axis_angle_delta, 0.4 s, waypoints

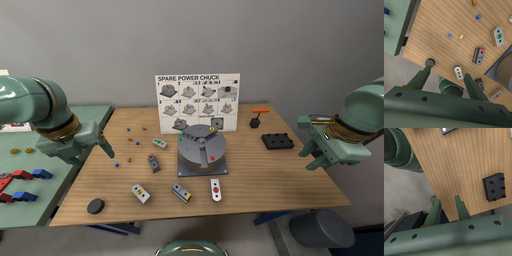R 351 -342 197, 0 0 -100, 100 -8 0, 33. L 349 296 196, -1 0 -100, 37 -93 0, 80. Base. Camera 152 1 538, 69 1 -72, 1 -100 0

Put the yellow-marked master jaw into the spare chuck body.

right position: 0.0 0.0 0.0
left position: 0.0 0.0 0.0
base: -3.9 -1.8 4.0
